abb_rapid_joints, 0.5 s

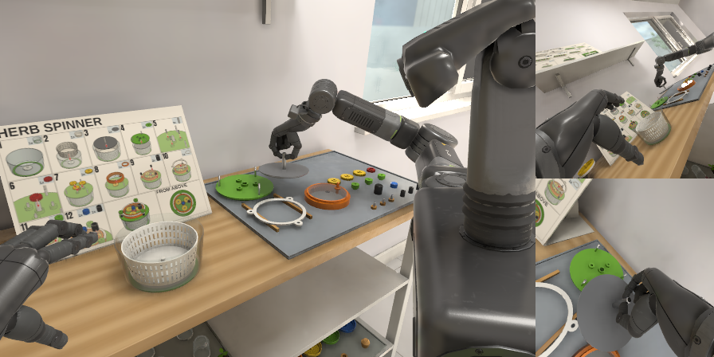R joints 97 91 -65 103 76 -79 30, 454 -532 109, 0 0 -100, 94 -33 0, 2, tips 18 34 107, 19 56 109, 7 45 63, -10 42 56, -22 41 51. L joints 122 65 -111 98 7 48 89, 503 156 181, 15 -75 -64, -12 63 -76, 96, tips 15 12 123, 21 -106 124, 4 -106 125, -13 -107 122, -28 -104 102. Torso joints 175. Base. Camera 182 385 467, 30 -86 -40, -94 -34 2
T_ROB_R: MoveAbsJ [96.6,91.3,-64.7,102.7,76.0,-79.3,30.0], vmax, fine, tool0;
T_ROB_R: g_MoveTo 1.6;
T_ROB_R: Set_thumb [17.8,33.9,106.6];
T_ROB_R: Set_index [19.2,55.8,109.0];
T_ROB_R: Set_middle [6.6,45.2,62.5];
T_ROB_R: Set_ring [-10.2,41.6,56.2];
T_ROB_R: Set_little [-21.7,41.5,51.0];
T_ROB_L: MoveAbsJ [121.8,64.9,-111.0,97.9,6.8,48.0,89.4], vmax, fine, tool0;
T_ROB_L: g_MoveTo 96.0;
T_ROB_L: Set_thumb [15.1,12.0,123.1];
T_ROB_L: Set_index [21.1,-105.7,124.2];
T_ROB_L: Set_middle [4.0,-106.2,125.3];
T_ROB_L: Set_ring [-12.5,-106.9,121.5];
T_ROB_L: Set_little [-28.1,-104.4,102.2];
Set_torso [175.3];
Set_base [0.0,0.0,0.0];

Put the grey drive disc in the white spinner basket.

T_ROB_R: MoveAbsJ [98.6,84.0,-64.2,118.3,75.7,-84.9,43.4], vmax, fine, tool0;
T_ROB_R: g_MoveTo 0.0;
T_ROB_R: Set_thumb [18.9,45.9,100.6];
T_ROB_R: Set_index [21.2,42.9,100.1];
T_ROB_R: Set_middle [6.6,44.9,63.1];
T_ROB_R: Set_ring [-10.4,41.7,56.2];
T_ROB_R: Set_little [-20.9,40.6,51.6];
T_ROB_L: MoveAbsJ [121.7,64.9,-111.0,97.9,6.8,48.0,89.3], vmax, fine, tool0;
Set_base [0.1,0.0,0.0];
